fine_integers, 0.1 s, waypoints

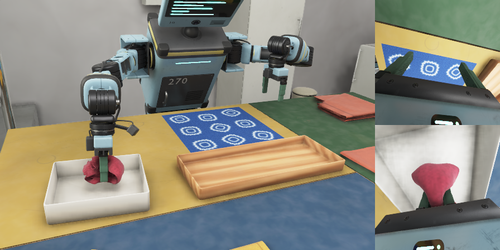R 727 -476 48, 23 -8 -97, 97 -8 23, 20. L 419 275 128, 0 0 -100, 100 0 0, 110. Base. Camera 1536 -532 546, -86 32 -40, 34 94 2
72705,-47612,4827,21562,19723,1719,2036,41948,27509,12776,22153,22245,27,10983,0,0,0

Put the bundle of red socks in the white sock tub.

73013,-47685,3127,21644,19626,1705,6036,42008,27495,12761,22151,22246,19,10983,-19,-41,-4
